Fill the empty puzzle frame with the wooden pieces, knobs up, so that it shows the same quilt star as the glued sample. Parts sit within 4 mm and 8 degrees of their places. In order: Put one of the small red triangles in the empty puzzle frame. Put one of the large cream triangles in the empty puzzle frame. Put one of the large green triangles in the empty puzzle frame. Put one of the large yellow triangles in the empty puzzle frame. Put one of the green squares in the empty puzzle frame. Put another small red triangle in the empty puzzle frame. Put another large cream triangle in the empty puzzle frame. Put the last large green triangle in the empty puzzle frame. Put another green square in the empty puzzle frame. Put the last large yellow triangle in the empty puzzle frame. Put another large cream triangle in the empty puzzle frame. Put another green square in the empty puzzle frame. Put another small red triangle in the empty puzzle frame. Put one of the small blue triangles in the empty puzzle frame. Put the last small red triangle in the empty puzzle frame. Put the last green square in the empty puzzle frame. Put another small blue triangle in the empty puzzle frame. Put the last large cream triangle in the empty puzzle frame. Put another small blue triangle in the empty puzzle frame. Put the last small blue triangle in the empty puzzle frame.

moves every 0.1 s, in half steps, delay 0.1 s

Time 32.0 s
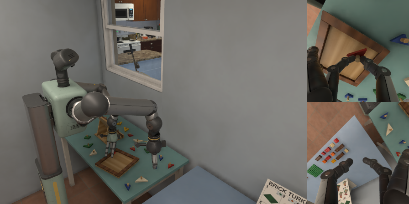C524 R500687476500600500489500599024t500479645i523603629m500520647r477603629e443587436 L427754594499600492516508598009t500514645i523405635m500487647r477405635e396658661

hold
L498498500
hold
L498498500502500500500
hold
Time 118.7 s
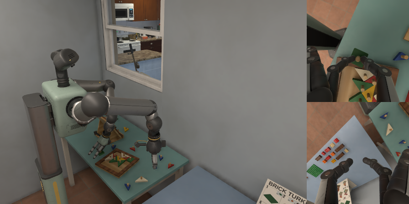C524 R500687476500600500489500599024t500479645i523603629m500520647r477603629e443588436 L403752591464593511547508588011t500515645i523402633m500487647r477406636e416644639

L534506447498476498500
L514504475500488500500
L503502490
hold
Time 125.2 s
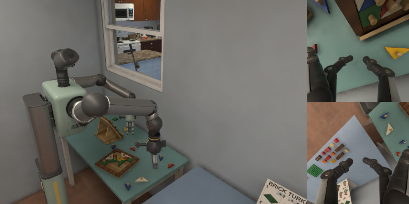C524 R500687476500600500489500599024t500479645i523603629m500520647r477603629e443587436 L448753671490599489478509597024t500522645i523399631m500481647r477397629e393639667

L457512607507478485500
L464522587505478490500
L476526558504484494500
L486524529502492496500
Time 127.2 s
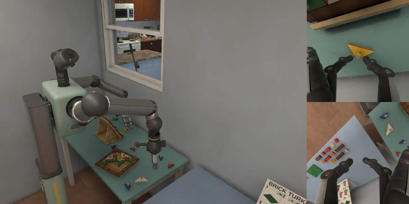C524 R500687476500600500489500599024t500479645i523603629m500520647r477603629e443587436 L439759699503600493459508591024t500522645i523399631m500481647r477397629e381645675

L498518502
L496522502
L498522500
L498516500
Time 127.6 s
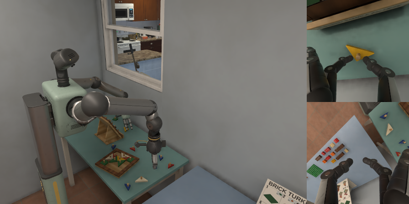C524 R500687476500600500489500599024t500479645i523603629m500520647r477603629e443587436 L439763699503600493459508591024t500522645i523399631m500481647r477397629e382648673

L498508500
hold
hold
hold
Lt500497500i500498498m500504500
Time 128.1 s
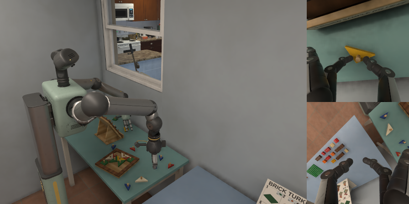C524 R500687476500600500489500599024t500479645i523603629m500520647r477603629e443587436 L439765699503600493459508591024t500522645i523399631m500481647r477397629e383650672

Lt500495500m500506500
hold
Lt500495500i500498498m500506500
Lt500495500m500506500
Lt500495500m500506500
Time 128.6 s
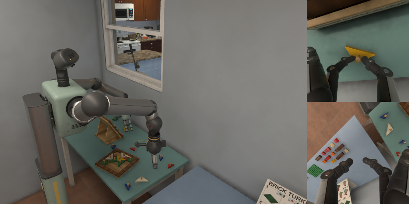C524 R500687476500600500489500599024t500479645i523603629m500520647r477603629e443587436 L439765699503600493459508591013t500517645i523400631m500486647r477397629e383650672

Lt500499500m500503499
Lt500498499i500499499m500505497r500503503
L496492498i500501500r500505505
L496480498i500501501m500504498
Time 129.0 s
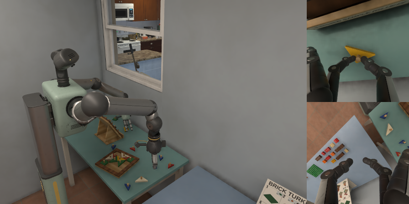C524 R500687476500600500489500599024t500479645i523603629m500520647r477603629e443587436 L439765699503600493459508591010t500516645i523400632m500488647r477398629e383650673

L501460492t500498499r500502502
L510436475
L518436449500496500500
L530456416500492500500
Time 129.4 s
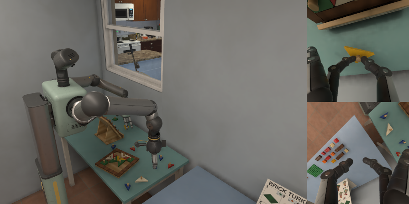C524 R500687476500600500489500599024t500479645i523603629m500520647r477603629e443587436 L441755695503600493459507591010t500516645i523402633m500489647r477401633e380643675

L535480391500488500500
L536492379500484500500e523498488
L525498376498482500500
L517498373498482500500
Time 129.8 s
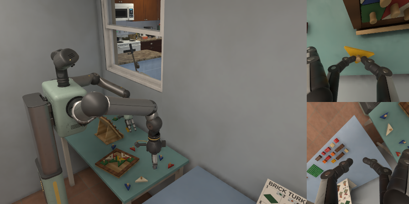C524 R500687476500600500489500599024t500479645i523603629m500520647r477603629e443587436 L448751675504600494451507587010t500516645i523401633m500489647r477401633e381640675

L505498373500478500500
L497500370500476500500
L485500371498474500500e525516482
L475500373498472500500
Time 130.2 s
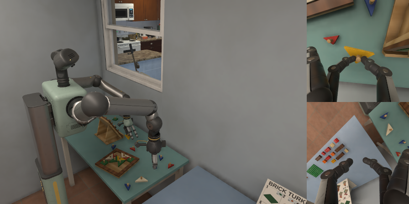C524 R500687476500600500489500599024t500479645i523603629m500520647r477603629e443587436 L450751646505600495437507578010t500516645i523401633m500489647r477401633e385644672

L469498374500472500500
L461498376500472500500
L457500379500472500500
L455502379500474500500e543530457
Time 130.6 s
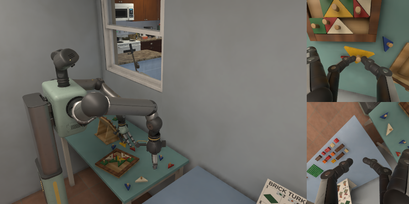C524 R500687476500600500489500599024t500479645i523603629m500520647r477603629e443587436 L442751615506600496421507560010t500516645i523401633m500489647r477401633e391649668

L459504379498476500500e550528446
L461506374498478500500e557530432
L466506382500482500500e567512421
L475504397500488500500e561506422
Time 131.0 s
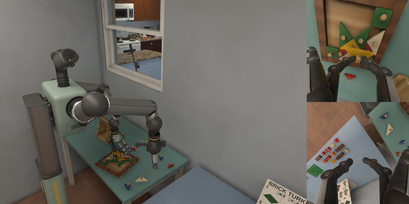C524 R500687476500600500489500599024t500479645i523603629m500520647r477603629e443588436 L434752587507600496411508546010t500516645i523401633m500489647r477401633e401655656

L485502425500492500500e544506437
L491502455e527500460
L497500482e515494479
Le505496492
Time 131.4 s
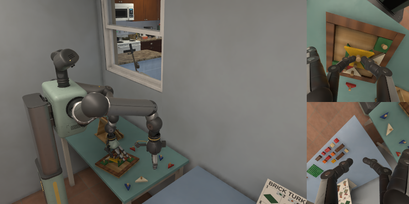C524 R500687476500600500489500599024t500479645i523603629m500520647r477603629e443588436 L431753573507600497409507541010t500516645i523401633m500489647r477401633e411656643

L496500500
hold
hold
hold
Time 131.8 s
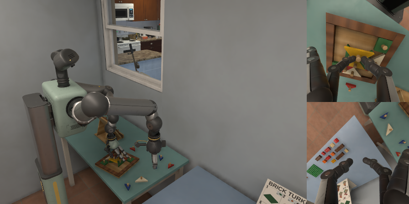C524 R500687476500600500489500599024t500479645i523603629m500520647r477603629e443588436 L431753573507600497409507541010t500516645i523401633m500489647r477401633e412655642

hold
hold
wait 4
L500510502501500510500
L502520502501500518500
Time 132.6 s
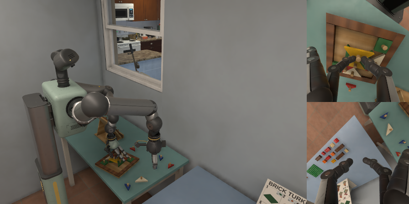C524 R500687476500600500489500599024t500479645i523603629m500520647r477603629e443588436 L431754573505600497409506542010t500516645i523401633m500489647r477401633e412655642

L502522500503500514500
L500520502
L498514500
L496508500
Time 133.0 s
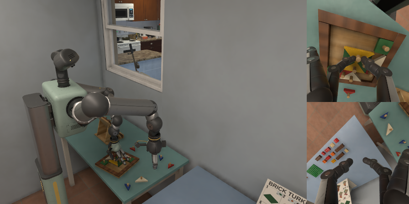C524 R500687476500600500489500599024t500479645i523603629m500520647r477603629e443588436 L432758573497600498409498542010t500516645i523401633m500489647r477401633e413658638

L496506502
L498506502
L500508502
L500510502
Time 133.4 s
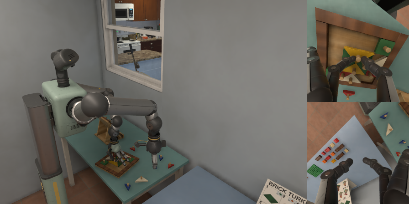C524 R500687476500600500489500599024t500479645i523603629m500520647r477603629e443588436 L432760573497600498409498541010t500516645i523401633m500489647r477401633e413659638

L498508502
L498506502
hold
hold
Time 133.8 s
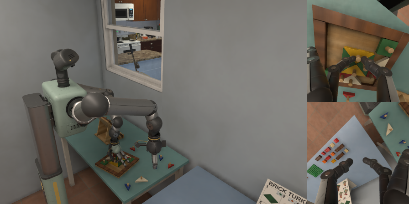C524 R500687476500600500489500599024t500479645i523603629m500520647r477603629e443588436 L432762574497600498409498541010t500516645i523401633m500489647r477401633e413660638

L498500500
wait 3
Lt500499500m500501500
L498500500t500500501m500501500
Lt500501500m500499500
hold
Lt500501500m500498500
L498496500t500502500
L498486502t500505500m500495500
L500472506500502500500t500505500i500498498m500493500r500498498
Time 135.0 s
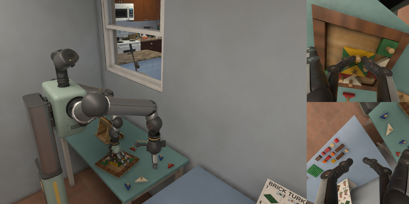C524 R500687476500600500489500599024t500479645i523603629m500520647r477603629e443588436 L432763574497600498409498541013t500518645i523401633m500487647r477401633e413660638

L511460519498510500500i500497497r500497497
L527454538498522500500t500501500i500497497e502452524
L543468567498532500500i500496496r500496496e494450534
L553488593496536500500i500496496e483462543
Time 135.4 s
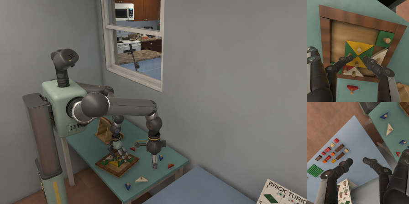C524 R500687476500600500489500599024t500479645i523603629m500520647r477603629e443587436 L436755578497600498413499549024t500522645i523402633m500480647r477402633e413654642

L552498609496532502500e475468548
L546498617496524500500e473470546
L537498624496516500500
L527498626496510500500i500496496
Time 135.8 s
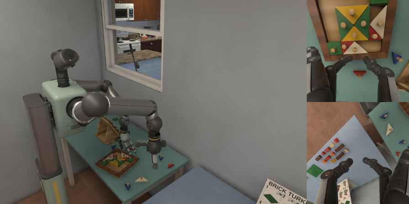C524 R500687476500600500489500599024t500479645i523603629m500520647r477603629e443588436 L447753601496600496427500568024t500522645i523402633m500480647r477402633e408646652

L519498627496502500500
L509500628496494500500
L501500626498488500500e464488535
L495498629498482500500i500496496e462492533
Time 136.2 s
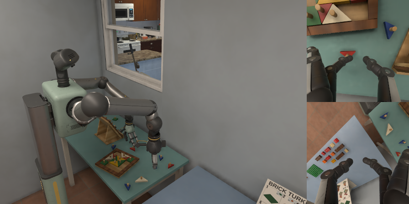C524 R500687476500600500489500599024t500479645i523603629m500520647r477603629e443588436 L452753625495600493429501571024t500522645i523402633m500480647r477402633e399643662

L487498629498478500500e462496531
L479500628496474500500e462500529
L471498626496468498500e458504531
L463498625498464498500i500496496e456504529
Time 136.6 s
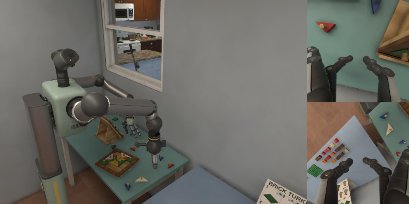C524 R500687476500600500489500599024t500479645i523603629m500520647r477603629e443588436 L451753654495599490420502560024t500522645i523403634m500480647r477402633e391641669

L452498620498460500500e458506525
L444500616498456500500e454508523
L434500611498454498500e446510528
L425498607498452498500i500496497e440508526
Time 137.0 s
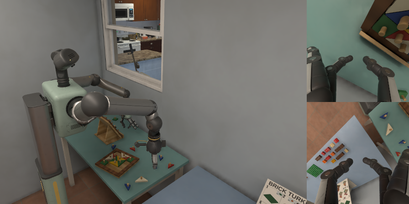C524 R500687476500600500489500599024t500479645i523603629m500520647r477603629e443587436 L442753681499599487406504534024t500522645i523403634m500480647r477402633e380642676

L415498598496450498500e436504525
L406500587496448498500e423506521
L393500576498446498500i500496496e409504524
L388498562498448496500
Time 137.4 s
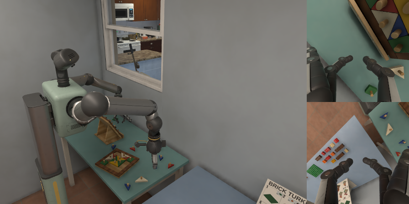C524 R500687476500600500489500599024t500479645i523603629m500520647r477603629e443588436 L423753706506599485400505492024t500522645i523401632m500480647r477402633e364643682

L383498546498452496500i500496497
L376500535500452498500i500498498
L391508518500460498500i500496496
L406520507498468498500i500498498
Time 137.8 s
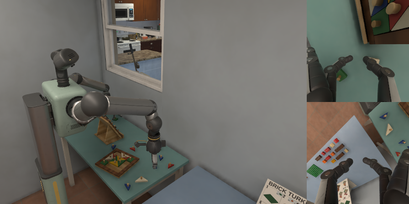C524 R500687476500600500489500599024t500479645i523603629m500520647r477603629e443588436 L401753717513598487409507459024t500522645i523399631m500480647r477402633e338643685

L438524502500480498500
L468522500500490498500
L490512497
hold
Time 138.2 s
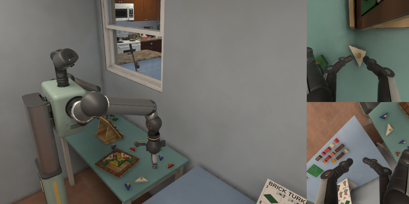C524 R500687476500600500489500599024t500479645i523603629m500520647r477603629e443588436 L383758719517598489420508440024t500522645i523397629m500480647r477402633e326644684

hold
hold
hold
hold
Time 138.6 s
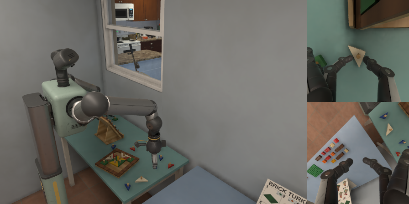C524 R500687476500600500489500599024t500479645i523603629m500520647r477603629e443588436 L383759719517598489420508440024t500522645i523397629m500480647r477402633e326645684

hold
hold
hold
L500498498
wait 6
L498508500
L498518502
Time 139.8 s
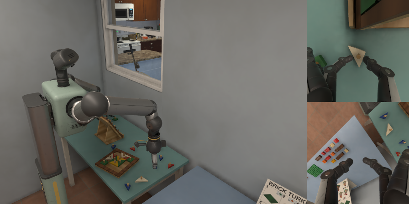C524 R500687476500600500489500599024t500479645i523603629m500520647r477603629e443588436 L383759719517598489420508440024t500522645i523397629m500480647r477402633e326645684

L498524500
L498524500
L498516500
L498508498
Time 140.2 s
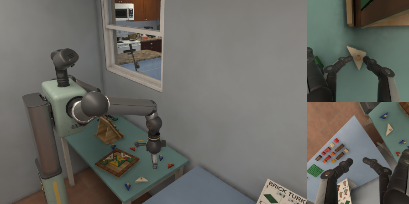C524 R500687476500600500489500599024t500479645i523603629m500520647r477603629e443588436 L383764719517598489420508440024t500522645i523397629m500480647r477402633e328647684

hold
hold
hold
Lt500497500m500502500
Lt500494500m500506500
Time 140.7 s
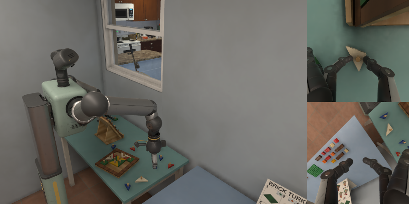C524 R500687476500600500489500599024t500479645i523603629m500520647r477603629e443588436 L383765719517598489420508440024t500522645i523397629m500480647r477402633e329648684

Lt500494500
Lt500494500m500506500
Lt500494500m500506500
Lt500494500m500506500
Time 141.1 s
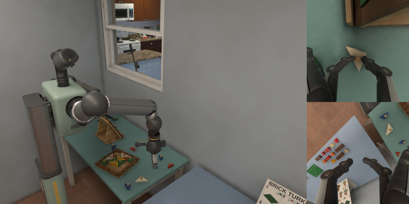C524 R500687476500600500489500599024t500479645i523603629m500520647r477603629e443588436 L383765719517598489420508440013t500516645i523397629m500485647r477402633e329648684

Lt500498499i500501501m500503499
Lt500497498i500504503m500505497r500498498
L500498500i500506505r500499499
L500486500r500499499
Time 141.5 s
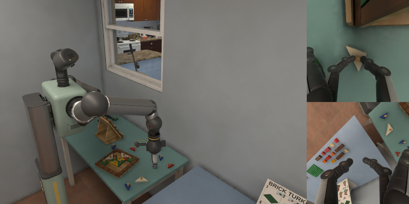C524 R500687476500600500489500599024t500479645i523603629m500520647r477603629e443588436 L383765719517598489420508440010t500515645i523399631m500487647r477402634e329648684

L502470498500502500500i500504503r500499499
L516448495500506500500i500503503m500504499
L535432492500514500500e511468507
L567446483500526500500e545478509
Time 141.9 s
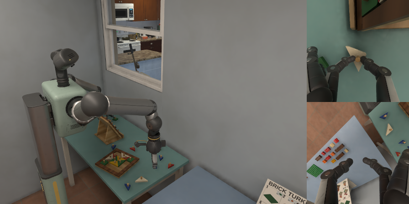C524 R500687476500600500489500599024t500479645i523603629m500520647r477603629e443588436 L385759719517598489419508442010t500514645i523403634m500487647r477405635e327645684

L596470473500536500500i500499499e581492508
L612488462500542502500
L617496452500546502500
L614498440500546500500
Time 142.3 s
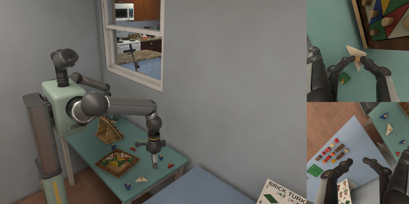C524 R500687476500600500489500599024t500479645i523603629m500520647r477603629e443588436 L407751712513598485405507469010t500514645i523405636m500487647r477405636e342642685

L605498431500544500500
L597496421500542500500e595502477
L588498412500542500500e588496474
L577498400500540498500e575496477
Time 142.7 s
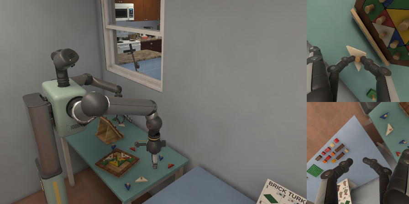C524 R500687476500600500489500599024t500479645i523603629m500520647r477603629e443588436 L430751696507598481400507502010t500514645i523406636m500487647r477405636e364643682

L569498393500536498500
L558498386500536500500
L548498382500534500500
L540498379500532500500
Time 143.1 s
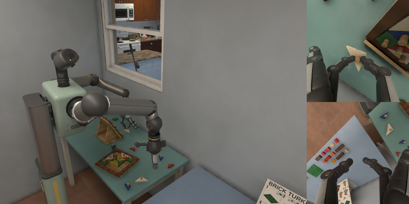C524 R500687476500600500489500599024t500479645i523603629m500520647r477603629e443588436 L445751672501598480405507530010t500514645i523406636m500487647r477405636e378643676

L530500378500530500500e552502470
L521500376498530500500e550496466
L515498373498530500500
L511498375500528498500
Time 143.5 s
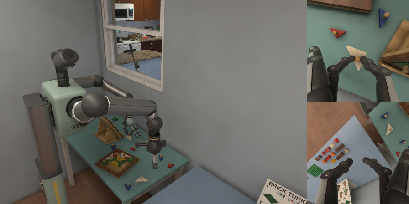C524 R500687476500600500489500599024t500479645i523603629m500520647r477603629e443587436 L452751644496598480415507552010t500514645i523406636m500487647r477405636e389643670

L505500375500526498500
L501500374498528500500
L499502372498528500500
L499504372500528500500e560508436
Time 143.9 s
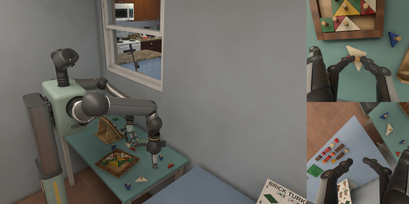C524 R500687476500600500489500599024t500479645i523603629m500520647r477603629e443587436 L453751615492598481428508569010t500514645i523406636m500487647r477405636e399645661

L495504376500528500500e559506430
L491502374500528500500e555510424
L489502376500528500500e549512420
L490502386500526500500e544512419
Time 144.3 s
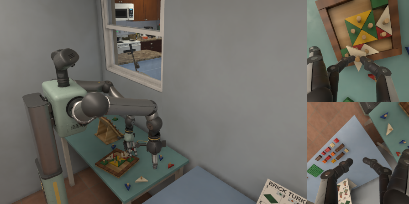C524 R500687476500600500489500599024t500479645i523603629m500520647r477603629e443587436 L452753587488598483444507583010t500514645i523406636m500487647r477405636e412647646

L492502408500522498500e535508429
L494500442498514498500
L494500472498508500500
L495500490
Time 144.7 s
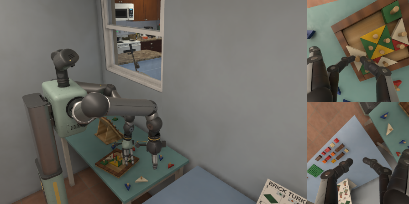C524 R500687475500600500489500599024t500479645i523603629m500520647r477603629e443588436 L451753571486598485456507589010t500514645i523406636m500487647r477405636e419649632

hold
L498498500
hold
hold
hold
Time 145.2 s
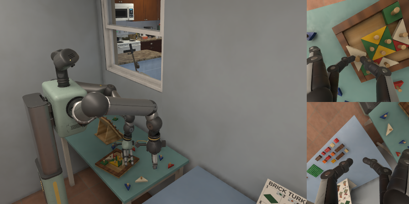C524 R500687476500600500489500599024t500479645i523603629m500520647r477603629e443588436 L451753569486598485457508590010t500514645i523406636m500487647r477405636e419649631

hold
hold
L496498502
hold
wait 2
